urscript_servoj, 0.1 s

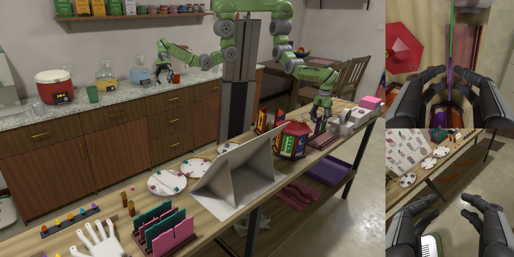R joints 86 -17 77 59 94 -132 88, 290 -610 284, 70 -6 -71, -23 -96 -15, 45, tips 18 -30 147, 18 30 147, -18 30 147, -18 -30 147. L joints 4 24 34 42 40 -121 -112, 627 240 112, 3 2 -100, 86 51 4, 14, tips 18 15 147, 18 -15 147, -18 -15 147, -18 15 146. Torso joints 821. Base. Camera 1762 -649 709, -88 13 -46, 15 99 0
servoj([1.4927, -0.2949, 1.3494, 1.0297, 1.6469, -2.2997, 1.5318]) # right
rq_move(165) # right
set_thumb([0.018, -0.030, 0.147]) # right
set_index([0.018, 0.030, 0.147]) # right
set_middle([-0.018, 0.030, 0.147]) # right
set_ring([-0.018, -0.030, 0.147]) # right
servoj([0.0695, 0.4251, 0.5903, 0.7312, 0.7041, -2.1147, -1.9563]) # left
rq_move(228) # left
set_thumb([0.018, 0.015, 0.147]) # left
set_index([0.018, -0.015, 0.147]) # left
set_middle([-0.018, -0.015, 0.147]) # left
set_ring([-0.018, 0.015, 0.146]) # left
set_torso([0.821])
set_base([0.000, 0.000, 0.0000])

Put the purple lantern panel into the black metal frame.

rq_move(164) # right
set_thumb([0.018, -0.031, 0.147]) # right
set_index([0.018, 0.031, 0.147]) # right
set_middle([-0.018, 0.031, 0.147]) # right
set_ring([-0.018, -0.031, 0.147]) # right
rq_move(241) # left
set_thumb([0.018, 0.011, 0.147]) # left
set_index([0.018, -0.011, 0.147]) # left
set_middle([-0.018, -0.010, 0.147]) # left
set_ring([-0.018, 0.012, 0.146]) # left
